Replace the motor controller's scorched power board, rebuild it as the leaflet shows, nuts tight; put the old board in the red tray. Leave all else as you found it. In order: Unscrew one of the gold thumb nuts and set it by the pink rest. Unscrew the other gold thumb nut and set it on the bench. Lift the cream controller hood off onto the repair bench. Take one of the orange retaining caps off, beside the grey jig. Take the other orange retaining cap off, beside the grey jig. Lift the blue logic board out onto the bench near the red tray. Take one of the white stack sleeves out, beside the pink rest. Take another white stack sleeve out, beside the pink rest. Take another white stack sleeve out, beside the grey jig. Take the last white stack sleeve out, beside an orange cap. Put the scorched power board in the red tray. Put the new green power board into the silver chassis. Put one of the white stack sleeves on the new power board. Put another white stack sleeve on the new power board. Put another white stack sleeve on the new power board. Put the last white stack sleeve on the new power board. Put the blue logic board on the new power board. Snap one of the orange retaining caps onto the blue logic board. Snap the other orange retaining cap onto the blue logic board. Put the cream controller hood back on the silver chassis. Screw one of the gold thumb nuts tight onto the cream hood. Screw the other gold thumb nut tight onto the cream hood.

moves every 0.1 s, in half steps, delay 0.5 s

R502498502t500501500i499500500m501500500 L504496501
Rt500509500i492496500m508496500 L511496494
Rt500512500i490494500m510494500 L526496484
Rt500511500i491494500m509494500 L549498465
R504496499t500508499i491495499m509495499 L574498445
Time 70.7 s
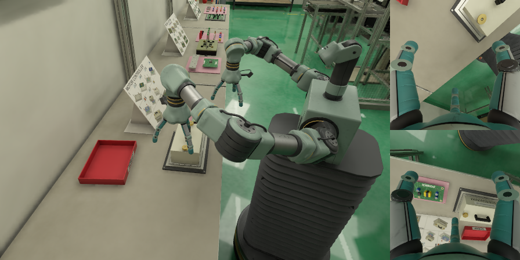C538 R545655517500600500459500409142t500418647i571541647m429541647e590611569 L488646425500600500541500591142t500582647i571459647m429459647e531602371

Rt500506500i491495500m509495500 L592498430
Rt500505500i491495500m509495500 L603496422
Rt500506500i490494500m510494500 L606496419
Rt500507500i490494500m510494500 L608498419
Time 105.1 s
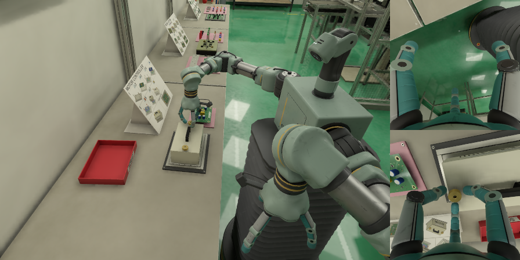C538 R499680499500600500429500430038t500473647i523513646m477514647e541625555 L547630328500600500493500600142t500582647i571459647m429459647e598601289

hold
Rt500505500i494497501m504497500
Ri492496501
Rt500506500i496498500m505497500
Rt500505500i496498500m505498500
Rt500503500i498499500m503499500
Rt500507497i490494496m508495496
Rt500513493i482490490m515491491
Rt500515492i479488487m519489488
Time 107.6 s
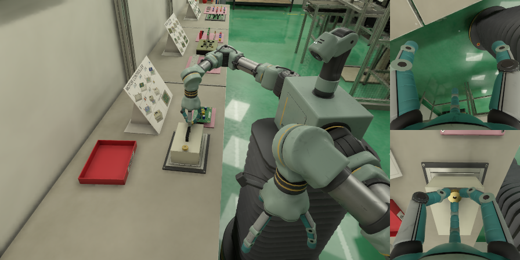C538 R499681499500600500586500450020t500482646i515509646m484508645e541618555 L547630328500600500493500600142t500582647i571459647m429459647e598600289

R502496500498358500500
R502496500498358500500
R502496500500358500500
R502496500500358500500e497480494
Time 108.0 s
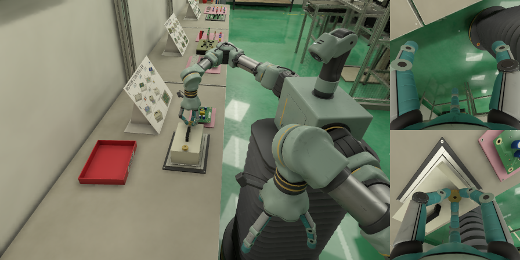C538 R498681499500600500596500528020t500482645i515509646m484509645e541614555 L547630328500600500493500600142t500582647i571459647m429459647e598601289

R502496500500358500500i474481480
R502496500498360500500
R502498500500360500500
R502498500500360500500
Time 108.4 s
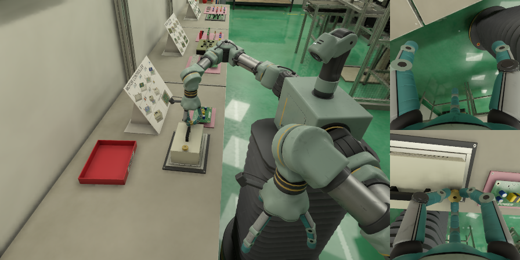C538 R498681499500600500544500590020t500482645i515509646m484509645e541611554 L547630328500600500493500600142t500582647i571459647m429459647e598601289

R502496500500358500500e497478492
R502496502500358500500
R502496502500382500500
R502498502500428500500
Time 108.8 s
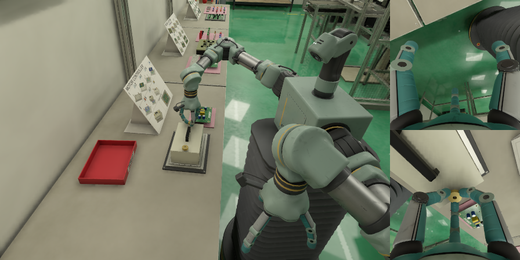C538 R498681499500600500464500593020t500482646i515509646m484509645e541608554 L547630328500600500493500600142t500582647i571459647m429459647e598601289

R502498502500468500500
hold
hold
hold
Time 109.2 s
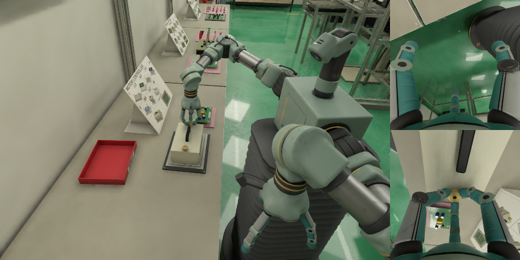C538 R498681499500600500407500538020t500482646i515509646m484509645e541605553 L547630328500600500493500600142t500582647i571459647m429459647e598601289

R502496502500502500500t500516492i480486486m520490488
Rt500505498i493495496m507496497
R502496502498504500500t500499500i501500500m499500500
R502496502498510500500t500498500i502501500m498501500
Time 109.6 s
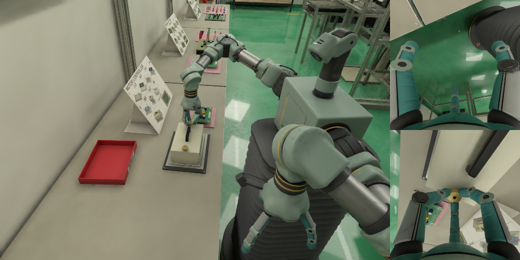C538 R498681499500600500401500516020t500482646i515509646m484509645e541604553 L547630328500600500493500600142t500582647i571459647m429459647e598601289

R502498502500548500500t500497500i502501500m498502500
R502498502500590500500t500497500i503502500m497502500
R502498500500624500500t500495500i506503500m495503500
R502498500500636500500i505503500
R502498500500640500500
